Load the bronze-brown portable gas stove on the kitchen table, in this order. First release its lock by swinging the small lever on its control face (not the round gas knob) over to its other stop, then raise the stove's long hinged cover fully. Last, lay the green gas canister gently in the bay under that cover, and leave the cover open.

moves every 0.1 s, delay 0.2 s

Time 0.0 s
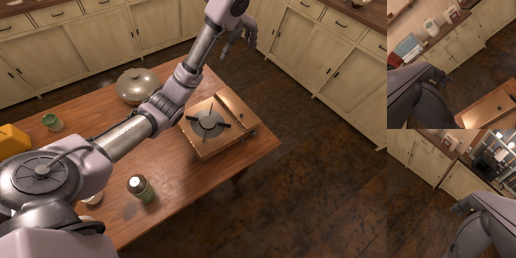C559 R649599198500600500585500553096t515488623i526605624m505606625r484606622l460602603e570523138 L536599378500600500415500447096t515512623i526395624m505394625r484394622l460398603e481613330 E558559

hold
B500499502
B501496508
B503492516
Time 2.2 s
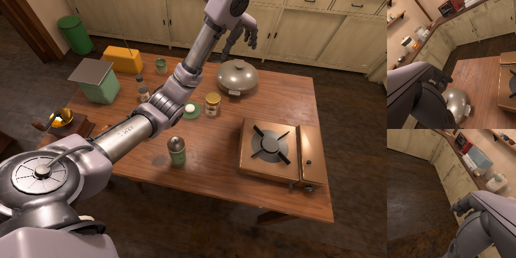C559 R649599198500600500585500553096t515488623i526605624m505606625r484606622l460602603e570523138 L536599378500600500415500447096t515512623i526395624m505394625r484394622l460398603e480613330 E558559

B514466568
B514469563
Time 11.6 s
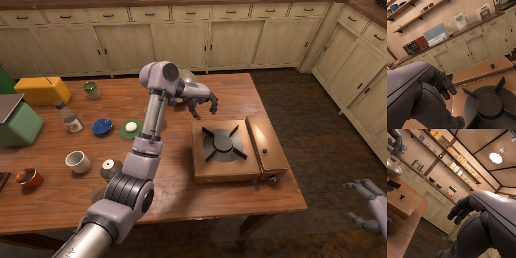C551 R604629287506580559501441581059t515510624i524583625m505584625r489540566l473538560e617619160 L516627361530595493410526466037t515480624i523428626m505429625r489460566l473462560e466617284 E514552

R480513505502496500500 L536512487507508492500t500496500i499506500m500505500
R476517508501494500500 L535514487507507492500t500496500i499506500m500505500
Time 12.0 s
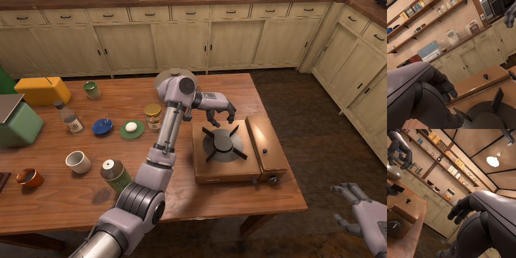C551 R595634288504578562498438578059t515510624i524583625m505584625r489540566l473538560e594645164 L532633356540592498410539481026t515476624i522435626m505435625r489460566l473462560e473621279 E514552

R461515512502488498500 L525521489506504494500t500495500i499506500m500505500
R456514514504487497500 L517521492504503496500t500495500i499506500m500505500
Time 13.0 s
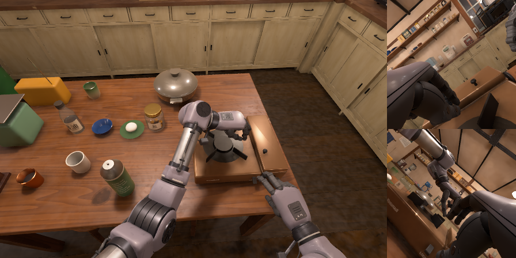C551 R557650305486566573467427560059t515510624i524583625m505584625r489540566l473538560e547662184 L546644350550587504414550494000t515462625i521449625m505449626r489460566l473462560e477625274 E514552

Lt503479490i499512495m500510494r500500497l500500497
Lt503479490
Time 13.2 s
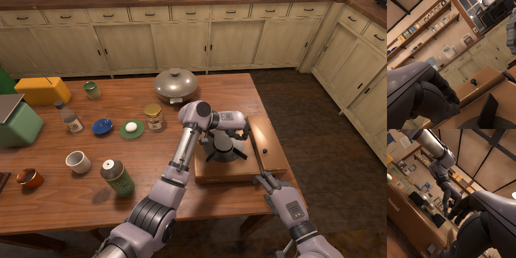C551 R557650304486566573467427560059t515510624i524583625m505584625r489540566l473538560e548662184 L546644350550587504414550494000t515460625i521448626m505450626r489460566l473462560e477625274 E514552

Lt502486495i499508497m500506497r500500497
R499507503503499501500 L500504500t500497499i500504499m500501500r500500497l500500498
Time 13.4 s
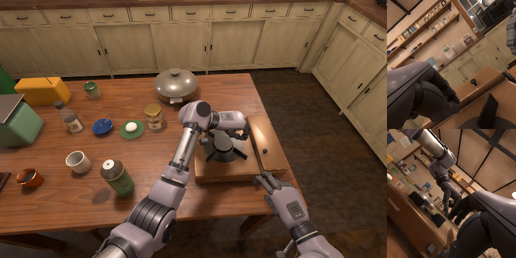C551 R558650304486566573467427560059t515510624i524583625m505584625r489540566l473538560e548662184 L546644350550587504414550494000t515457623i521449625m505452624r489460564l473462558e477625274 E514552

R497518507507499502500 L499512500t500500499i500502499m500499500r500500497l500500498
R496525511509499503500 L498517500t500499499m500499500r500500497l500500498
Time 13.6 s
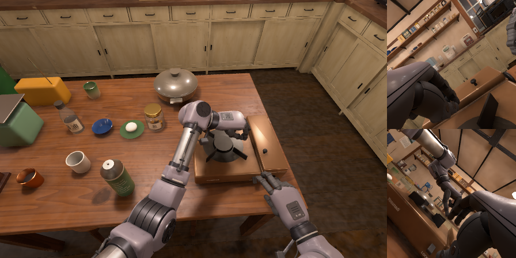C551 R557650305485566574467426559059t515510624i524583625m505584625r489540566l473538560e548662183 L546644350550587504414550494000t515457623i521449625m505452624r489460563l473462557e477625274 E514552

R495526514509498503500 L498516500r500499498l500499498
R497520517508499503500 L499513500
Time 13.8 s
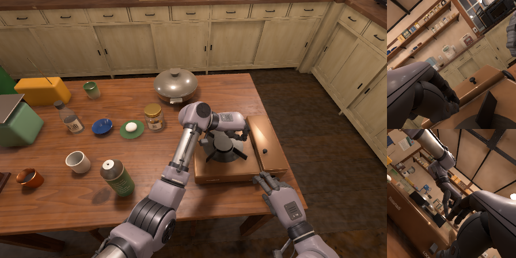C551 R557654306484562576468424556059t515510624i524583625m505584625r489540566l473538560e549662182 L546647350550587504414550494000t515459624i521449626m505452625r489460561l473462556e477625273 E514552

R499510518505500502500 L500510500r500499500
R499504517 L499509500m500501500
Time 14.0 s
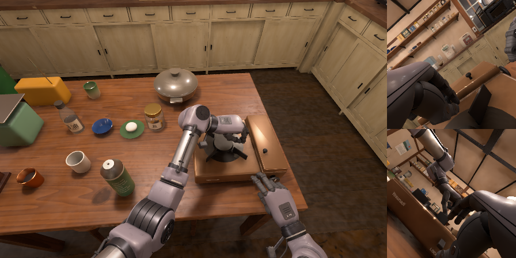C551 R555660310481555581469418549059t515510624i524583625m505584625r489540566l473538560e552662183 L546651350550587504414550494000t515459623i521449625m505451624r489459559l473462555e476626273 E514552

R499500516 L499508500r500500501
R499499511 L499506500l500500501
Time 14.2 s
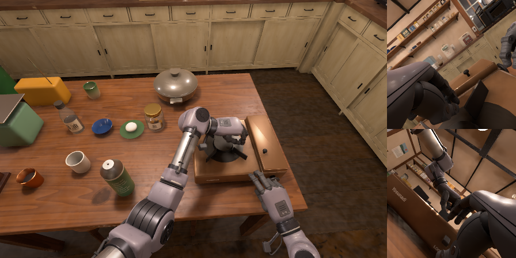C551 R555662314481553583470416546059t515510624i524583625m505584625r489540566l473538560e552662187 L546653350550587504414550494000t515459623i521449625m505451624r488459559l473461554e476626273 E514552

R499500505 L500505500t501492497i500505498m500504498r500500501
Lt502480491i499513495m500510494
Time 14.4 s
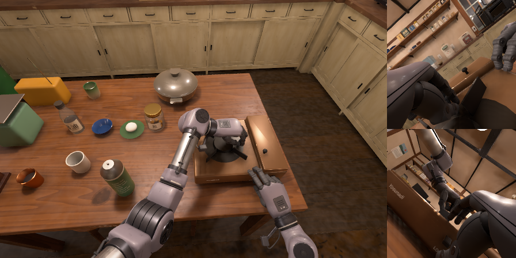C551 R555662317480553583470416546059t515510624i524583625m505584625r489540566l473538560e552662189 L546654350550587504414550494000t515458623i521448625m505451625r488459560l473461554e476627273 E514552

Lt504469482i498520491m500516490r500499499l500500499
Rt500504500i500497500m500497500 Lt505469481i498520490m500516489r500499497l500499498
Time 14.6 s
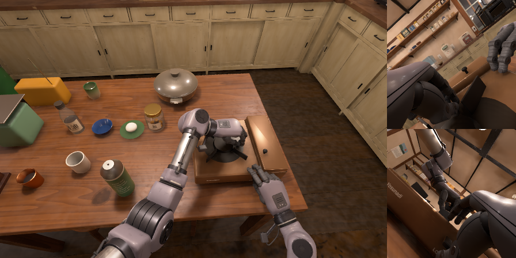C551 R555662318481553583470416546059t515510624i524583625m505584625r489540566l473538560e552662190 L546654350550587504414550494000t515456623i521448625m505451625r488459560l473461555e475626273 E514552

Rt500505500i500495500m500495500 L500502499t503477487i499516493m500511493
Rt500505500 Lt503484492i499514494m500509495r500499497l500499498
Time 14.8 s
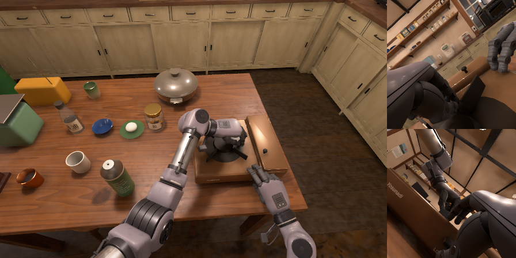C551 R555662318481553583470416546059t515510624i524583625m505584625r489540566l473538560e552662190 L546655350550587504414550494000t515455622i521448626m505453624r488459560l473461555e475626273 E514552

Rt500504500i500495500m500495500 Lt502489495i499512496m500507497l500499498
Rt500504500i500495500m500495500 Lt501494498i499509497m500504499r500500501l500500499
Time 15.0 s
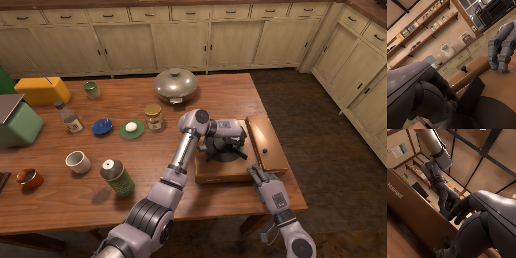C551 R555662318481553583470416546052t515513625i523580625m505580625r489540566l473538560e551662190 L546655350550587504414550494000t515454621i521448626m505453623r488458558l472461553e475627273 E514552

Rt500504500i500499500 Lt500499500i500505498m500500499r500501503l500501502
Rt500499500m500496500 Lt501498500m500501499r500502504l500501503
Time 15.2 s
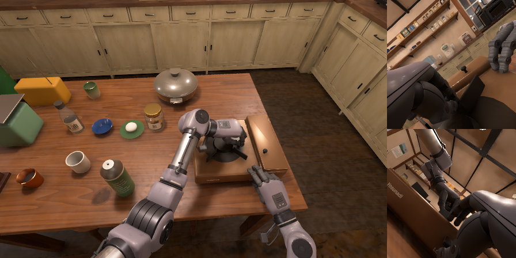C551 R555662318480553583470416546048t515515625i523578626m505578625r489540566l473538560e551662190 L546655350550586504414550494000t515454622i521448626m505453624r488457556l472460552e475627273 E514552

Rm500496501 Lt501495499i499507497r500501503l500501503
Rt500501500m500501500 Lm500503498
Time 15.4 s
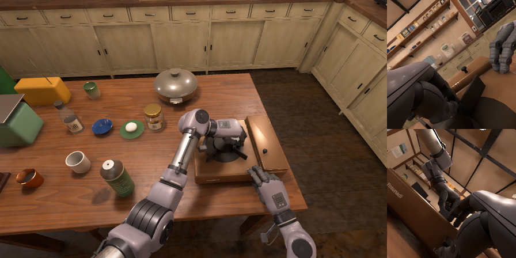C551 R555662318480553583470416546046t515516625i523578626m505576625r489540566l473538560e551662190 L546655350550586504414550494000t515455622i521448626m505452625r488458558l472460552e475627273 E514552

Rt501516497i499492499m500494498r500500499l500500499 Lt501493498i499509497m500504498
Rt502531492i499485497m500487495r500500497l500500497
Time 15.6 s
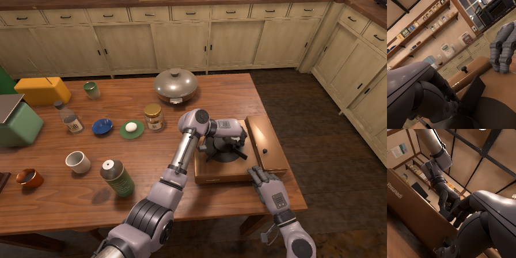C551 R555662318480553583470416546047t515514625i523578626m505574626r489540566l473538560e551662190 L546655350550586504414550494000t515455622i521447626m505451624r488459561l473461555e475627273 E514552

Rt503540487i498479495m500481493 Lt501492497i499510496m500505497
Rt503534489m500480493r500500497 Lt501500500i500506498m500501500r500499497l500499498
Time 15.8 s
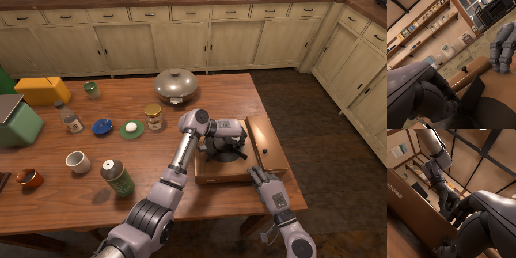C551 R555662318480552583470416546040t516521624i523576625m505574625r489540565l473538559e552662190 L546655350550587504414550494000t515454622i521447626m505451624r488459561l473461555e475627273 E514552

R500501499t502526490i498478494m500478492r500500497l500500498 Lt500502500i500504498m500500501
Rt502527490m500477492l500500498 Li500504499m500500501r500500499l500500499
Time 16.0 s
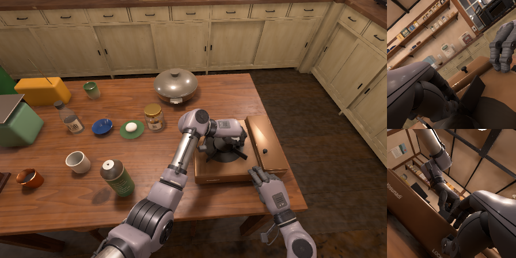C551 R555661318480552583471416546028t516530622i523573625m505572624r489540563l473538557e552662190 L546655350550587504414550494000t515454622i521447626m505451624r488459560l473461555e475627273 E514552

R500501498t502528489i498479494r500500497l500500498 Lt500502500m500500499
R500501498t502530488r500501497l500500498 Lt500496499i499507498m500503498r500501502l500501501
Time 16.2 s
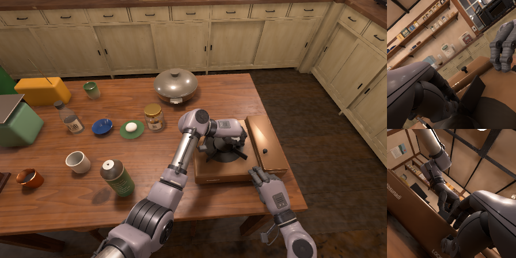C551 R555661318480552583471416545027t516528623i523571624m505570624r489540561l473538556e552662190 L546655350550586504414550494000t515455622i521446626m505450626r488458558l472461553e475627273 E514552

R500500498 Lt501486494i499512495m500508495
Ri499482495r500501497l500501498 Lt502485493i499513495
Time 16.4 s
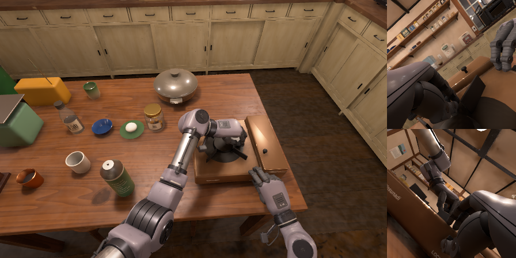C551 R555661318480552583471416545026t516528623i523570624m505569624r489540560l473538555e552662190 L546655350550586504414550494000t515455622i521446626m505451625r488459559l473461554e475627273 E514552

Lt501493497i499508497m500504498r500499497l500499498
Lt500503500i500503499m500499501
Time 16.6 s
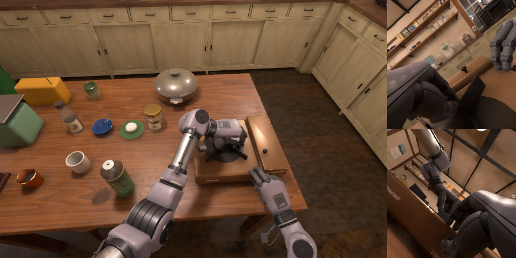C551 R555660318480552583471416545026t516527624i522569624m505568624r488541558l473538554e552662190 L546655350550587504414550494000t515454622i521447626m505452624r488459560l473462554e475627273 E514552

Rt503532487m500482493r500501499l500501498 Lt500501500i499506498m500502500
R500501499 Lt500499500m500501499r500500501l500500501
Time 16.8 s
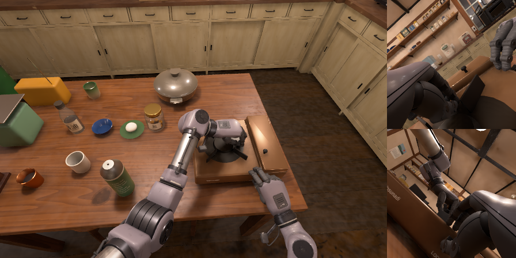C551 R555660318480552583471416545026t516527624i522569624m505568624r488541556l473539553e552662190 L546655350550587504414550494000t515454622i521446626m505451625r488458558l472461553e475627273 E514552

Lt500497499m500502498r500501503l500501502
Lt500496499i499507497m500503498l500501503
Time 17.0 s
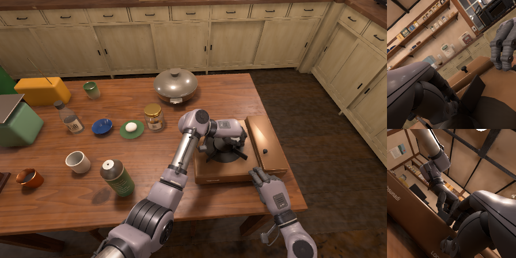C551 R555660318480552583471416545026t516527624i522569624m505568624r488542556l472539551e552662189 L546655350550586504414550494000t515455622i521447626m505452625r488458557l472461552e475627273 E514552

R501501497t501517495i499492498m500491497 Lt500494498i499508497r500501502
R501501494t500501500i500500501m500499500 Lt501493498i499509497m500504498r500500501
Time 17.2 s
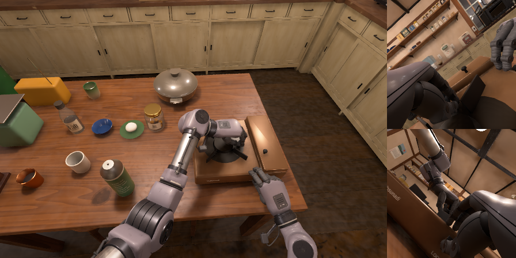C551 R555660318480552583471416545026t516527624i522569624m505568624r488542556l472539551e552662189 L546655350550587504414550494000t516455622i521447626m505451624r488459560l473461554e475627273 E514552

R501500490497500499500t500499500i500501500m500501500 Lt501492498i499510497m500504498
R501499487496500500500t500499500 Lt500500501i500506498m500501499r500499497l500499498
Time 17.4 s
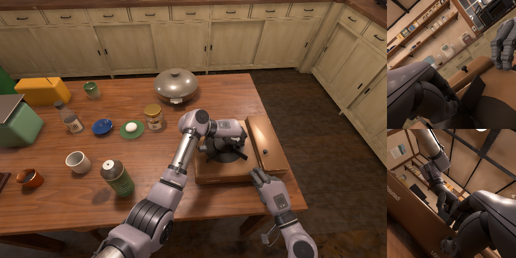C551 R555660317480552583471416545027t516527624i523570625m505568625r488542556l472539551e552662188 L546655350550587504414550494000t516454622i521446626m505452624r489459560l473461555e475627273 E514552

R501495487494501500500i500499499 Lt499503501i500504498m500499500r500499498
R503489489489502500500 Lr500500499l500500499
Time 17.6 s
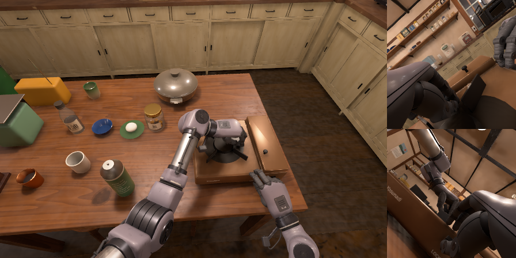C551 R555660314480554582471417548028t516527624i523570625m505569625r488542556l472539551e551662186 L546655350550587504414550494000t515454622i521446627m505451624r488459560l473461555e475627273 E514552

R504483495485504501500t500498500i500501500r500498504l500499504
R507478504483505501500r500497506l501498505 Lt499503500i500504499r500501501
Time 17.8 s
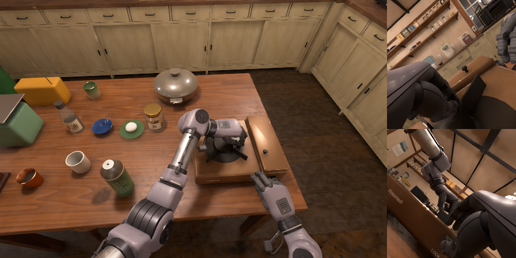C551 R556658311481560578471421554028t516526624i523570624m505569625r488542556l472539551e549662186 L546655350550587504414550494000t515454622i521446626m505450625r488458559l472461554e475627273 E514552

R508475512482505501500i500500501r500497507l501498505 Lt500498499i499507498m500503499r500500502l500500501
R509476516481505501500t500499501i500499501r500499506l500499505 Lt501493496i499510496m500506497r500499499l500500499
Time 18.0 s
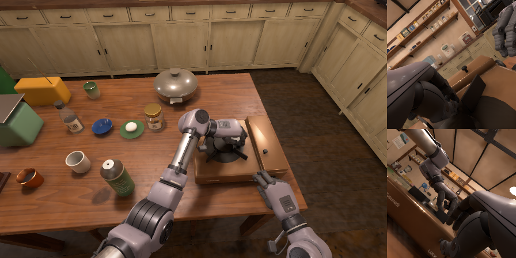C551 R557654312483569570474428565030t516525624i523570624m505569625r489541559l473538554e545662191 L546655350550587504414550494000t515454622i521445626m505450625r488459559l473461554e475627273 E514552

R509479518482505502500 Lt502486492i499513494m500509495r500499499
R509481521482505502500r500501503 Lt500493497i499509497m500504498r500499497l500499498
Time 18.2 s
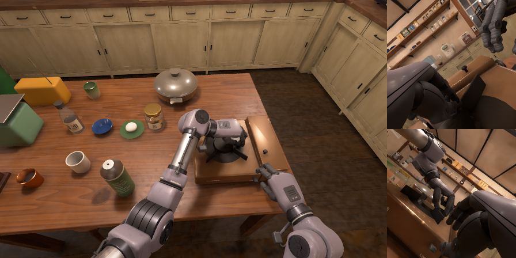C551 R559649315485578560477438575030t515524624i523570625m505569625r489539563l473537557e543660202 L546655350550587504414550494000t515454621i521447626m505451624r488459560l473461554e475627273 E514552

R509485522482505501500m500500501 Lt499500500i499506499m500502500l500499498
R509487524482505501500l500500501 Lt500501501r500500499l500499500
